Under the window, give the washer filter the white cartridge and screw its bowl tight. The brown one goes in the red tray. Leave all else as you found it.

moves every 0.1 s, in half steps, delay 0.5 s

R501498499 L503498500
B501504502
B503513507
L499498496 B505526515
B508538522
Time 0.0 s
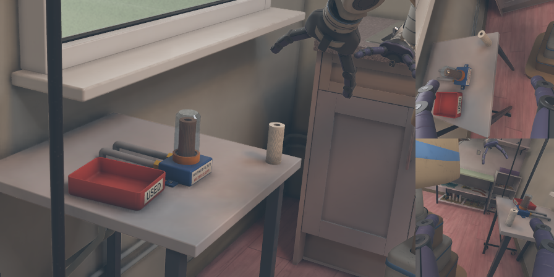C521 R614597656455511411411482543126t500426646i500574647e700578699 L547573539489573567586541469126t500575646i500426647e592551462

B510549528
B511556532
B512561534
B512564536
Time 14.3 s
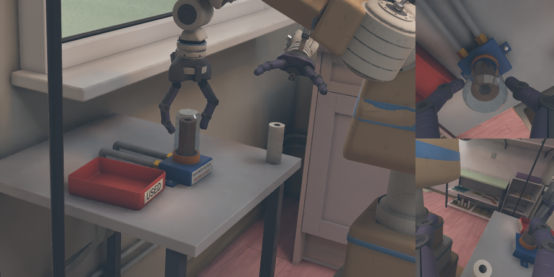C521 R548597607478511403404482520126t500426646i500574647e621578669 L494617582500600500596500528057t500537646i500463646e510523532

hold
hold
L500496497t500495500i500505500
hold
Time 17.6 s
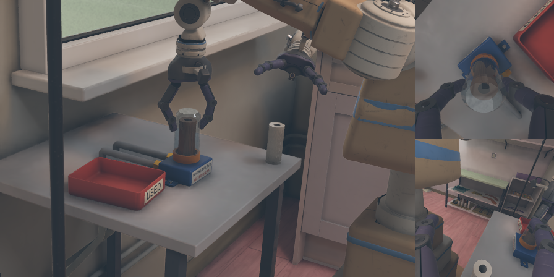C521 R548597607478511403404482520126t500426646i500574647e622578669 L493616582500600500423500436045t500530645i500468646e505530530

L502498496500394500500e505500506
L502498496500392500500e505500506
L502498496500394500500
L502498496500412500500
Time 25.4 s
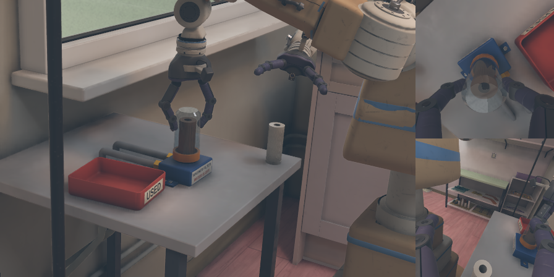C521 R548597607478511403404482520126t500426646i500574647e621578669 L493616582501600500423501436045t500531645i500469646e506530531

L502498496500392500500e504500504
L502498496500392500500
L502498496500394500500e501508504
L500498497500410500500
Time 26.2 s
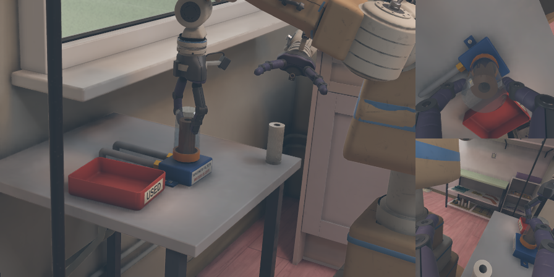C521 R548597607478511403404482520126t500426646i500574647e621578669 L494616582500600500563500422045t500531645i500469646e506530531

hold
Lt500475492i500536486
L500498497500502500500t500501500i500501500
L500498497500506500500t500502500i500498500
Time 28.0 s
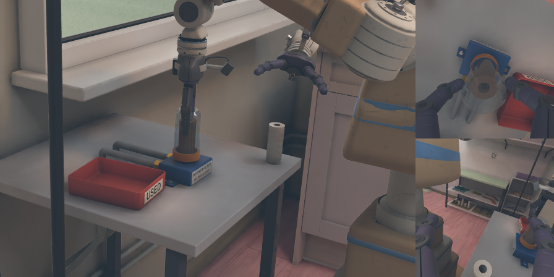C521 R548597607478511403404482520126t500426646i500574647e621578669 L493616582500600500462500408057t500537646i500463646e509523531

L500498497500614500500e502504506
L502498496500614500500e501506504
L502498496500614500500e500508503
L502498496500612500500
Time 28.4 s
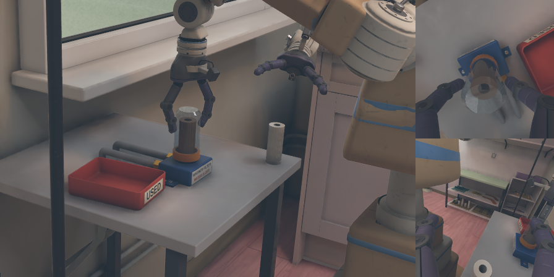C521 R548597607478511403404482520126t500426646i500574647e621578669 L493616582500600500410500456057t500537646i500463646e508524531

L502498496500614500500e501504504
L502498496500614500500e501506504
L500498497500614500500e500508503
L500496497501616501500e501504504
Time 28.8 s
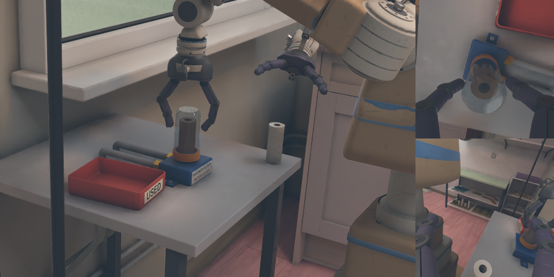C521 R548597607478511403404482520126t500426646i500574647e621578669 L493616582500600500407500536057t500537646i500463646e509524531

L502496496501612501500e501504504
L502498496500612500500e503502503
L502498496500612500500e502506506
L500496497500612500500
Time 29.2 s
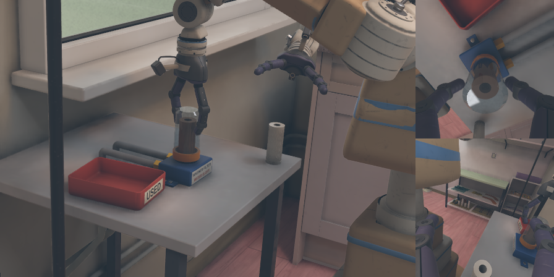C521 R548597607478511403404482520126t500426646i500574647e621578669 L494616582500600500463500593057t500537646i500463646e509524531

L502498496500614500500e504500504
L502498496500614500500
L502500496500608500500
L500498497500590500500
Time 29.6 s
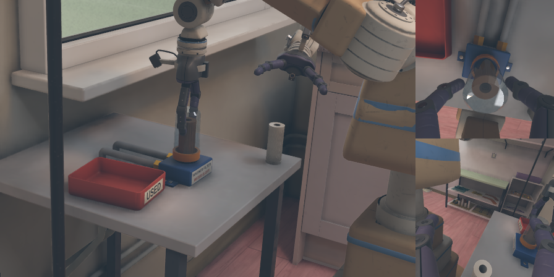C521 R548597607478511403404482520126t500426646i500574647e621578669 L493616582500600500552500585057t500537646i500463646e509523531

L500496497500570500500
L502496496500538500500
hold
hold
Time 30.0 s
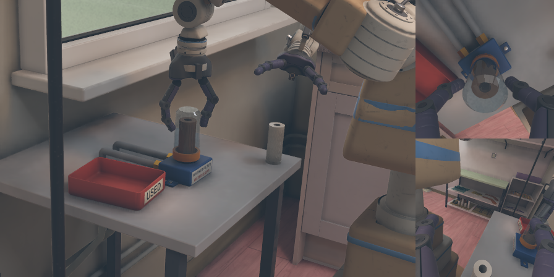C521 R548597607478511403404482520126t500426646i500574647e621578669 L493616582500600500595500530057t500537646i500463646e510521532

hold
R500496497506498522500t500512500i500488500 L501498499t500495500i500505500
R500496497513494548500 L501496499
R503498497518492575500t500510499i500490499 L503496497501496499500t500495500i500505500
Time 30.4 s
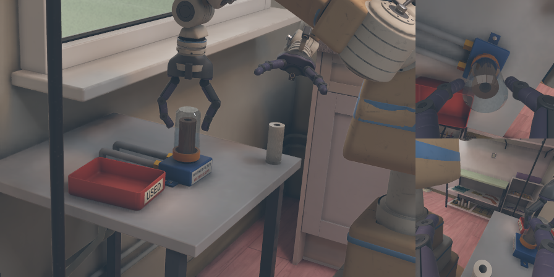C521 R548597607478511403404482520126t500426646i500574647e621578669 L493616582500600499599500488057t500537646i500463646e512519532

R503498497521490591500t500507499i500490499 L502496496503494500500t500499500i500501500
R502496496524488599500t500506500i500489500 L500498497501490501500t500482495i500526493
R502496496525488601500t500506500i500488500 L500496497500484500500t500465486i500548477
R500498497526488602500t500506500i500488500 L500490497500472500500t500454476i500560461
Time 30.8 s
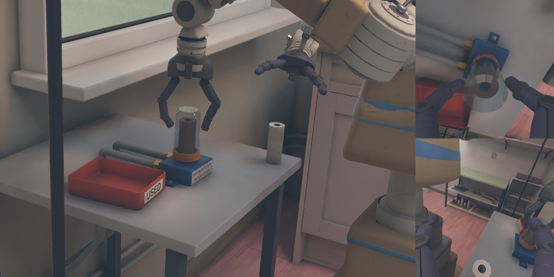C521 R548597607478511403408466517112t500435647i500564647e621577669 L494616582500600499599500488052t500534646i500466646e512520532

R500498497526490602500t500507500i500490500 L500484497500458500500
R502496496525490604500t500508500i500495500 L500484497500430500500t500454476i500560460
R504496496525488601500t500508500i500496500 L500484497500404500500
R503498497525488601500t500508500i500498500 L502484496501390501500
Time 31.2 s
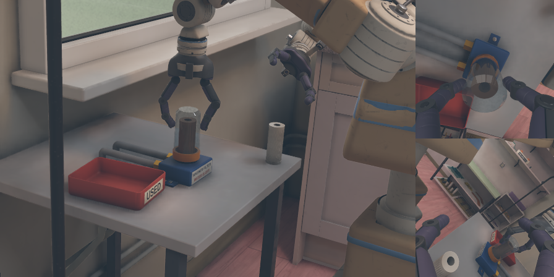C521 R548597607478511403451413501091t500444646i500551647e622574670 L494616582500600500600500496047t500532646i500469646e511520532

R502498496526488602500t500507500i500482498 L502486496503386500500
R502496496525488604500t500499500i500499500e494478505 L502486496501386499500
R502496496525488604500t500501500 L502486496500386500500
R503496497525490601500 L502486496500388500500
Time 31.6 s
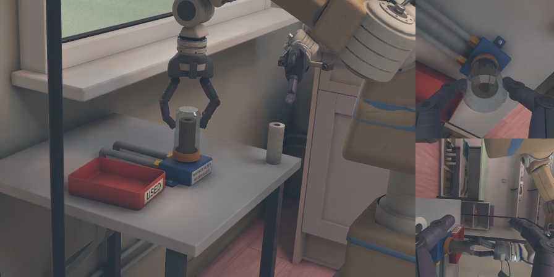C521 R548597607478511403524404484073t500453646i500543647e623571672 L493615582500600499591500542046t500532646i500469646e510522532

R503498497525490601500 L502486496500388500500
R500498497525490601500 L502486496500388500500e501508504
R500498497525488604500 L502486496501384501500e504498504
R502496496526488602500 L502486496501386501500e504494502
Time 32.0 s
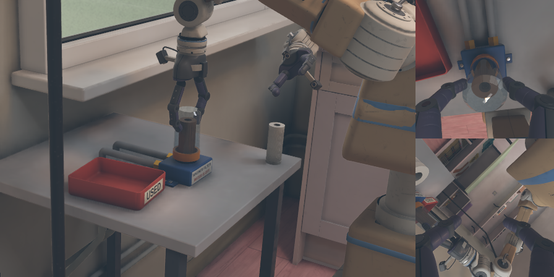C521 R548597607478511403578442476062t500457646i500535646e623567673 L494615582500600500540500592046t500532646i500469646e507527531

R502496496526488602500 L502486496501386499500e504494502
R502498496525488604500 L502486496501386499500e504498504
R502498496523488602500 L502488496500386500500e504500504
R501496499523490602500 L502488496501386501500e504498504
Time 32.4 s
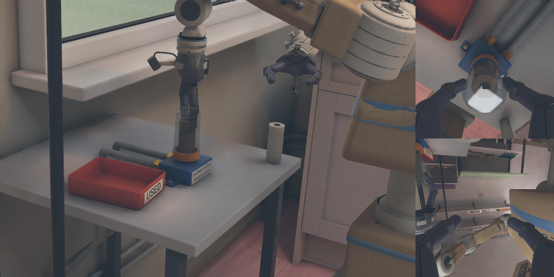C521 R548597607477511403597514479065t500459646i500540647e623564674 L494615582500600500460500592046t500531646i500469646e506529531

R501496499525490598500 L502488496501388501500e505498506
R502498496522490582500 L502488496500388500500e507494505
R502498496515492562500 L502488496500386500500e508498509
R500498497506496534500 L502488496500386500500e505500506
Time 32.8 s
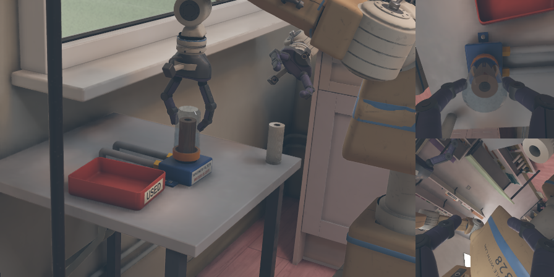C521 R548597607478511403554584497065t500459646i500540647e622561674 L493615582500600500403500522046t500531646i500469646e506529531

R500498497503500513500 L502488496500384500500e504500504
R502496496 L502488496500388500500e505498506
L502488496500388500500e505498506
L502488496500386500500e505500506
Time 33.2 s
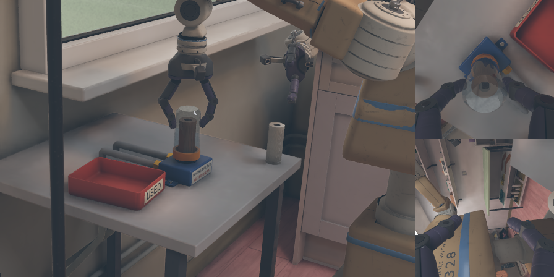C521 R548597607478511403501599511065t500459646i500540647e621559675 L494615582500600500412500453046t500531646i500469646e506528531

L502488496500386500500e505500506
L502490496500386500500e505498506
L502490496500390500500e504506507
L502490496500408500500e502508506
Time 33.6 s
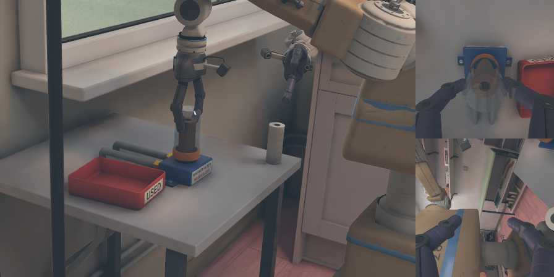C521 R548597607477511403490599514065t500459646i500540647e621558675 L494615582500600500475500403046t500531646i500469646e506529531

L502492496500428500500e502514509
R500498497 L500498494500460500500e501514507
hold
hold
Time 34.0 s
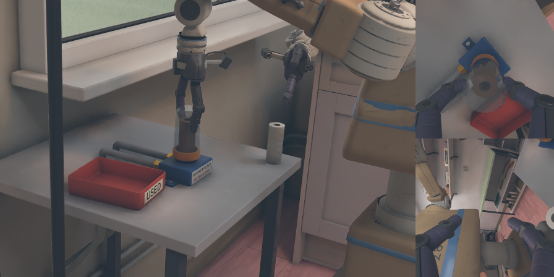C521 R548597607477511403490599514065t500459646i500540647e621558675 L494615582500600500554500416046t500531646i500469646e506529531

hold
hold
hold
R502496496
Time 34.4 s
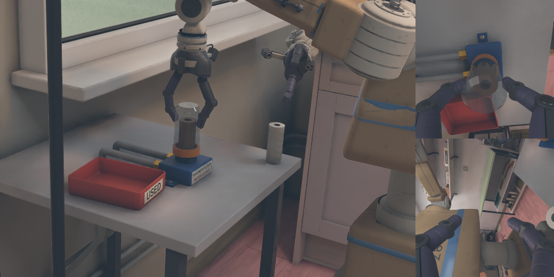C521 R548597607477511403490599514065t500459646i500540647e621559675 L493614582500600500585500447046t500531645i500469646e506530531

R500494494
R500494494
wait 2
R493500493508502503500 L503484497e508486503
R482502486518506508500 L503468497e514472504
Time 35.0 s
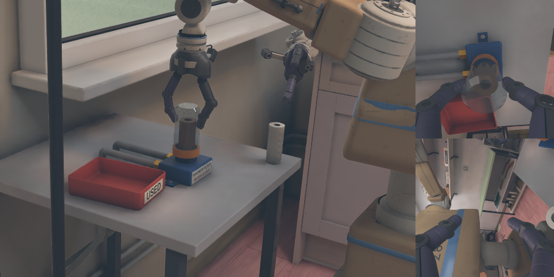C521 R548597607477511403490599514065t500459646i500540647e621559675 L493614582500600500584500446046t500531645i500469646e505530531

R474504480525510513500 L502448496
R472506477529512515500 L503434495e521456503
R470506475532514515500 L502426496e527452503
R469506477532514515500 L502426496e529458506
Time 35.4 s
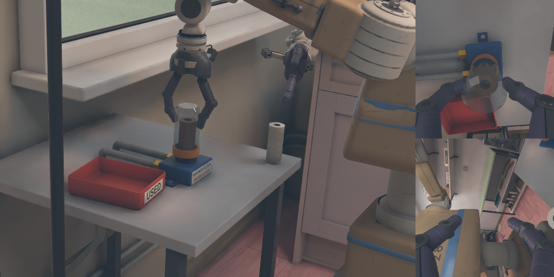C521 R548597606477513404490598515065t500459646i500540647e621558675 L493613582500600500584500446046t500531645i500469646e506529530

R470508478532514515500 L503428495e531462508
R470508478532514515500 L502430493e531460505
R470508475532512515500 L503438482e522462494
R470506475530512516500 L503446468e508464479
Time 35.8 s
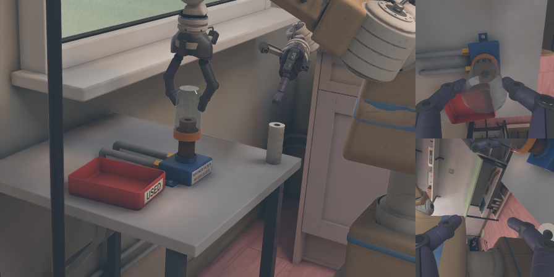C521 R541599602467528410482592535065t500459646i500540647e619553675 L493600582500600500584500446046t500531645i500469646e509520530

R469508477532514518500 L505458439e489458445
R469508477533514516500 L507464414e473456415
R469508474532514515500 L508470394e467462396
R468506475532514515500 L508472389e478464394
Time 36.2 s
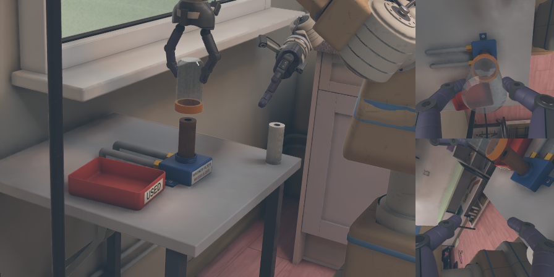C521 R534602598455543422477579557065t500459646i500540647e615549674 L494586581500600500584500446046t500531645i500469646e515510529

R469510477532514515500 L510474387e487470394
R470510478530514516500 L510474387e492478397
R470508478530514516500 L509476393
R470510478532514515500 L509478404e507488417
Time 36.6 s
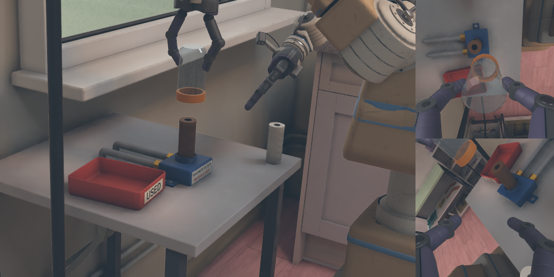C521 R527604594443553437475561575065t500459646i500540647e608546671 L495579565499600501584501446046t500531645i500469646e510501511

R469510477533514516500 L507482430e515486441
R470510478532514518500 L504488456e513490467
R470510481530514516500 L504494480
R471510480529514515500
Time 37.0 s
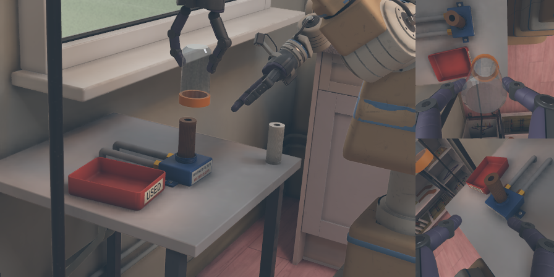C521 R520607590431558456477540589065t500459646i500540647e596545666 L497574543499600501584501446046t500531645i500469646e508496488

R476508481528512513500
R481504485522510510500
R489500491514506507500 L503496500
hold
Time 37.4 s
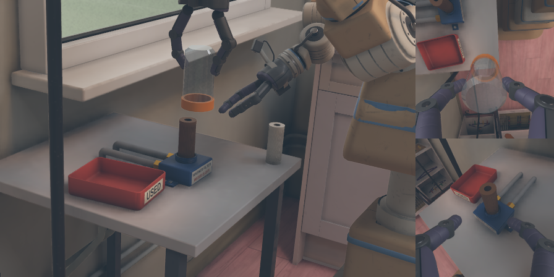C521 R513610586421557476482516597065t500459646i500540647e582545654 L497571532500600501584500446046t500531645i500469646e511494477

hold
R504498502
hold
hold
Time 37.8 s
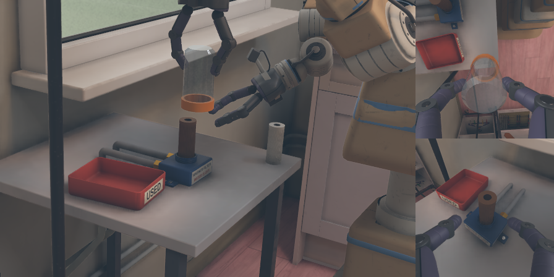C521 R508611583416553490488500599065t500459646i500540647e573546642 L497571532500600500584500446046t500531645i500469646e511494478

L504498502
R504498502 L505496503
R505498503 L505496503
hold
hold
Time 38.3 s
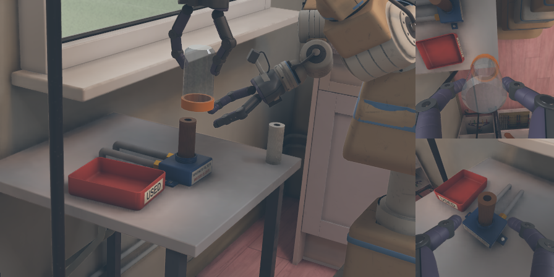C521 R508611583416553490488500599065t500459646i500540647e573546642 L497571532500600500584500446046t500531645i500469646e511494478

hold
R493502498t500505500i500495500
R482510497
R472516498t500505500i500495500
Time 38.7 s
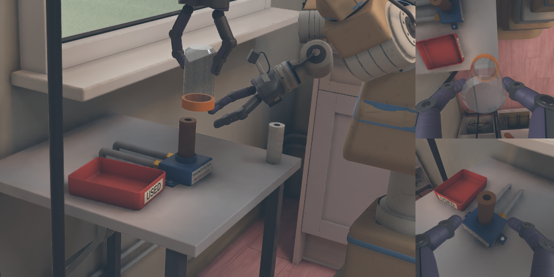C521 R508611583416553490488500599065t500459646i500540647e573546642 L497571532500600500584500446046t500531645i500469646e511494478

R466518498t500505499i500493499
R462520496t500518496i500474494
R465522496t500507499i500490498
R470518497t500495501i500506501
R477512499i500514503
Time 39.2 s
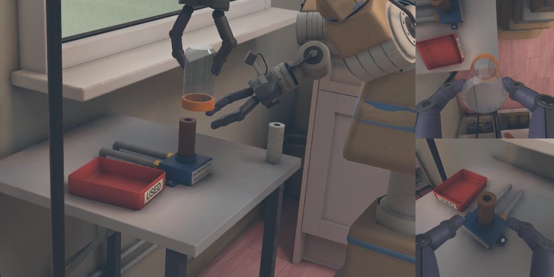C521 R506613583416553491489500599057t500463646i500537647e572547641 L497571532500600500584500446046t500531645i500469646e511494478

R489506499i500511502
R499500501i500504501
hold
hold
